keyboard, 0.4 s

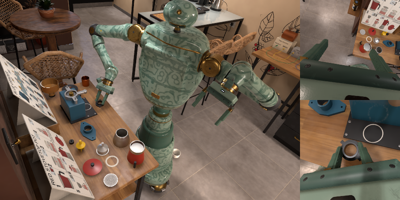R -207 937 1066, -29 79 -54, -89 -1 46, 41. L 301 541 610, -53 75 -40, -64 -4 77, 110. Base. Camera 1005, 9 63 77, 99 -14 0

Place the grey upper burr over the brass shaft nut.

R> a26 r66 s52 i2 e22 l1 x10
